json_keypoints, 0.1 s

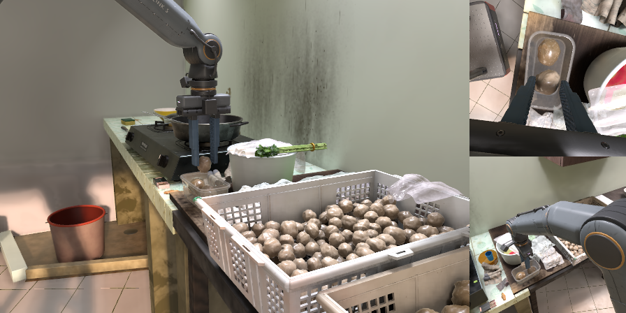R 647 -98 117, 0 0 -100, 96 -29 0, 41. Camera 24 -808 357, 70 68 -24, 70 -72 0
{"arm": {"points": [646.3, -97.6, 236.7, 617.4, -88.6, 116.7, 675.6, -106.5, 116.7]}}

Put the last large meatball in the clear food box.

{"arm": {"points": [645.0, -97.6, 217.6, 616.5, -89.2, 97.5, 673.8, -105.8, 97.6]}}
